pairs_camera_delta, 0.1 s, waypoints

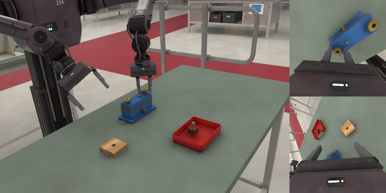R -183 0 922, 66 74 12, -75 66 1, 110. L -1 -30 1152, 7 91 42, -99 11 -7, 37. Base. Camera 552, -6 -91 -42

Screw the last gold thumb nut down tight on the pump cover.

R: position x=+0 y=+1 z=+0 rotation rx=+0.1 ry=+0.1 rz=+0.0 | L: position x=+0 y=+0 z=+0 rotation rx=-2.4 ry=-35.1 rz=-16.1 | base forward=+0 left=-1 turn_left=+0.0
